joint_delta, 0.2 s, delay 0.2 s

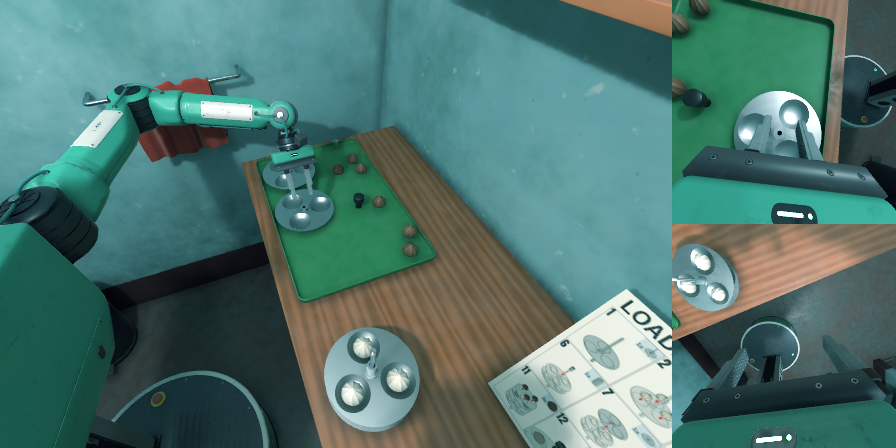R joints 124 51 -96 118 -62 98 -112, 451 -217 302, 0 0 -100, 0 -100 0, 110. L joints 95 86 -100 97 -59 74 -74, 506 487 91, 9 -52 -85, -98 -19 1, 36. Torso joints 524. Base. Camera 517 -195 706, 7 66 -74, 99 -16 -4

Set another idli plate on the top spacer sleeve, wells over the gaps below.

L488501496487502495478500 B500500500
